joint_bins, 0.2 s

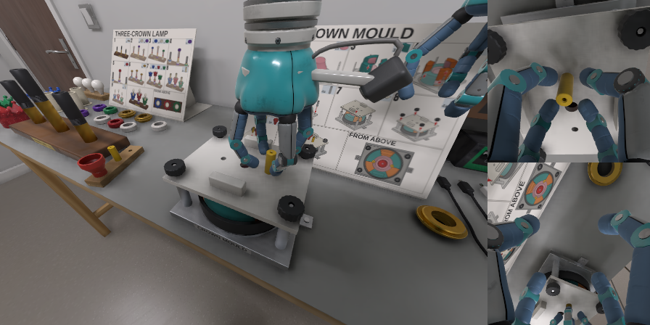R joints 65 67 -52 125 -87 98 110, 370 -257 191, 0 0 -100, -77 63 0, 70, tips 0 -41 123, 42 0 123, 0 42 123, -42 0 123. L joints 108 19 -100 102 -81 58 -67, 345 -36 116, 5 -5 -100, -97 -22 -4, 31, tips 0 22 123, 22 0 123, 0 -22 123, -22 0 123. Torso joints 495. Base. Head 0 38. Camera 163 0 250, 78 0 -62, 0 -100 0

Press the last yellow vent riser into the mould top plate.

128 128 128 128 128 128 128 141 128 128 128 128 128 128 128 128 128 128 128 128 129 129 129 128 130 129 127 63 128 128 128 128 128 128 128 128 128 128 128 128 128 128 128 128 128 128
